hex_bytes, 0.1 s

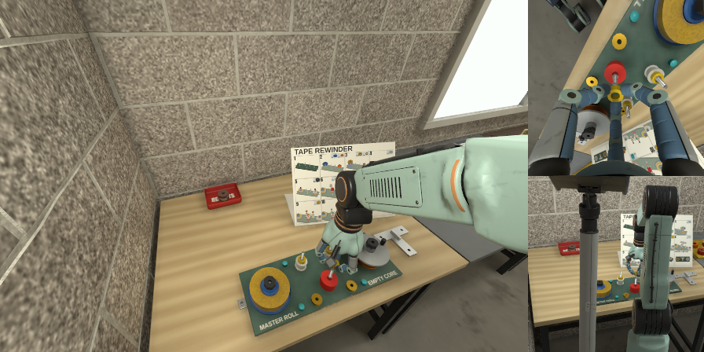R 187 507 314, 0 100 0, -43 0 90, 18, tips 0 -17 146, 14 8 146, -15 9 146. Base. Camera 619, 0 58 81, 100 0 0

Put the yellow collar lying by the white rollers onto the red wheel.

8017FF805800800800FA6800800800800800800800800800800800800
